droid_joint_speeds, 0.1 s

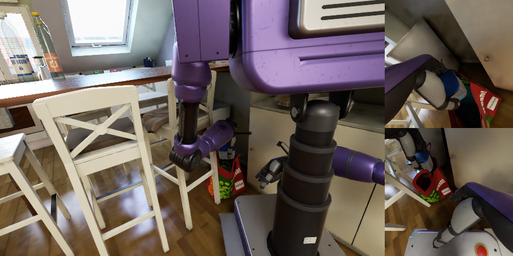R joints -16 6 -25 104 11 -46 53, 406 -4 322, -14 69 -71, 89 -22 -39, 168, tips 26 -19 216, 37 182 218, 7 183 219, -22 184 213, -49 181 180. L joints 17 12 -38 91 -12 -60 40, 725 147 376, 9 6 -99, -99 7 -8, 93, tips 26 -18 218, 37 -137 219, 7 -137 219, -22 -135 212, -49 -136 191. Torso joints 330. Camera -513 372 1105, 92 3 -38, 0 -100 -8

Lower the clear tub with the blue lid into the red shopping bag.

[0.00, 0.00, 0.00, -0.02, 0.00, 0.02, 0.00, 0.00, 0.000, 0.000, 0.000, 0.000, 0.000, 0.000, 0.000, 0.000, 0.000, 0.000, 0.000, 0.000, 0.000, 0.000, 0.000, 0.07, 0.03, -0.19, -0.39, -0.10, 0.30, 0.31, 0.53, 0.000, 0.000, 0.000, 0.000, 0.000, 0.000, 0.000, 0.000, 0.000, 0.000, 0.000, 0.000, 0.000, 0.000, 0.000, 0.007]
